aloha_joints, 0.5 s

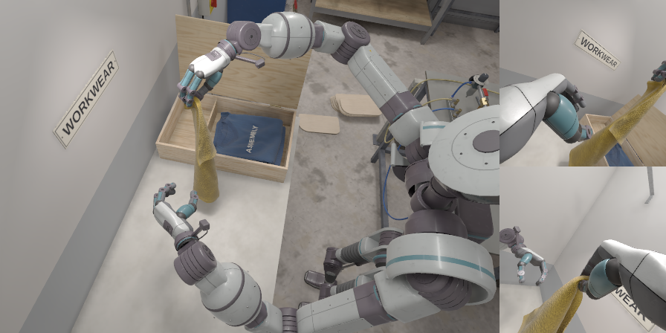R joints 113 48 -86 90 128 -36 -29, 768 -70 1467, 29 51 -81, 39 71 59, 0, tips 18 52 151, 24 70 154, 6 68 153. L joints 45 22 -1 107 64 -74 49, 734 143 1290, 8 -91 -41, -100 -5 -7, 46, tips 22 -24 153, 30 -91 155, 6 -91 155. Torso joints 560. Base. Camera 459 533 2146, 10 -54 -84, -96 -28 6
[0.779, 0.377, -0.015, 1.863, 1.121, -1.297, 0.855, 0.39, 0.022, -0.024, 0.153, 0.030, -0.091, 0.155, 0.006, -0.091, 0.155, 1.973, 0.840, -1.494, 1.576, 2.235, -0.627, -0.504, 0.00, 0.018, 0.052, 0.151, 0.024, 0.070, 0.154, 0.006, 0.068, 0.153, 0.560, 0.000, 0.000, 0.000]

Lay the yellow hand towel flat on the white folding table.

[0.807, 0.346, 0.006, 1.803, 1.206, -1.313, 0.886, 0.38, 0.022, -0.024, 0.153, 0.030, -0.091, 0.155, 0.006, -0.091, 0.155, 1.959, 0.815, -1.460, 1.513, 2.335, -0.728, -0.615, 0.00, 0.025, 0.082, 0.138, 0.029, 0.048, 0.145, 0.006, 0.058, 0.149, 0.559, 0.000, 0.000, 0.000]
